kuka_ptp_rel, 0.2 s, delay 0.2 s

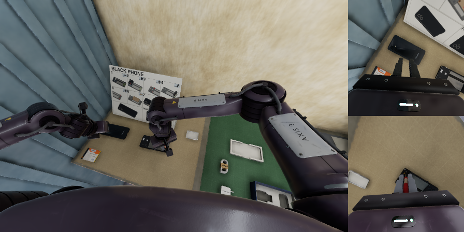R joints 83 -1 -105 90 -75 -7 151, 364 76 906, 0 -1 -100, -51 86 -1, 10. L joints 95 96 -114 130 -55 -31 -51, 402 382 971, 44 12 -89, 26 -97 0, 17. Torso joints 809. Base. Head 5 54. Camera 126 9 1510, 58 5 -81, 9 -100 0

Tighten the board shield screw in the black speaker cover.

R: PTP_REL {A1 4.85, A2 -1.51, A3 -3.33, A4 1.34, A5 3.18, A6 4.33, A7 -18.29}
R: GRIP(0.1)
L: PTP_REL {A1 0.81, A2 0.51, A3 1.00, A4 0.67, A5 -1.98, A6 0.62, A7 0.85}
SET_torso({t1 -7.4})
